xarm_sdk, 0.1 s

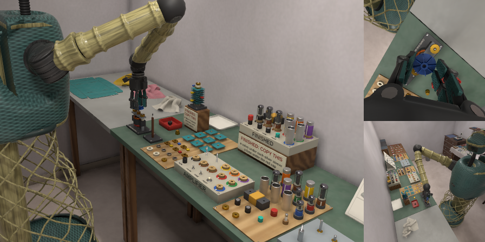R 533 -70 140, -1 0 -100, 93 37 -1, 49. Base. Camera -321 -1737 819, 52 77 -38, 83 -55 2
arm.set_servo_cartesian([533.0, -70.4, 139.7, -179.5, -0.3, 111.5])
arm.set_gripper_position(373)
base.move(0.0, 0.0, 0.0)

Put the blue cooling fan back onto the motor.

arm.set_servo_cartesian([533.1, -70.7, 134.5, -179.6, -0.2, 111.5])
arm.set_gripper_position(299)
